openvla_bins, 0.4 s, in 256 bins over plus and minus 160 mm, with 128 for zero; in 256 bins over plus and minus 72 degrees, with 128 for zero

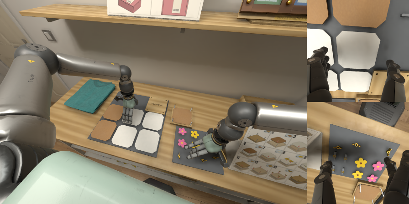R 267 246 564, 1 65 76, -99 10 -7, 126, tips 0 -76 145, 23 102 129, 0 74 146, -23 101 131. L -145 67 764, -1 66 75, 26 -72 64, 126, tips 0 81 141, 23 -79 144, 0 -79 143, -23 -79 143. Base. Head 19 49. Camera 689, 0 -66 -75

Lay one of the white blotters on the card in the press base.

128 128 128 128 128 128 255 128 128 128 128 128 128 128 128 128 128 128 128 130 144 147 128 128 127 255 128 128 128 128 128 128 128 128 128 128 128 128 128 128 128 128 128
